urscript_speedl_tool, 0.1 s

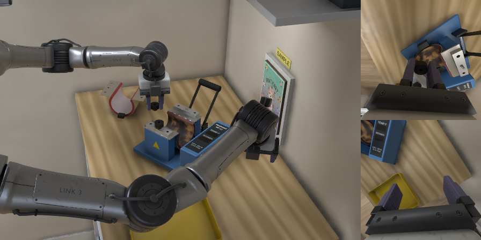R 198 768 1002, 8 88 47, 98 0 -17, 94. L -69 845 1350, 1 100 0, 99 -1 14, 28. Camera 1003, 1 56 83, 100 -2 0

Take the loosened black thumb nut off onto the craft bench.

speedl(in_tool([0.000, 0.000, 0.000, 0.00, 0.00, 0.00]), a=5) # right
rq_move(0) # right
speedl(in_tool([-0.049, -0.176, 0.049, -0.02, 0.01, 1.76]), a=5) # left
rq_move(255) # left
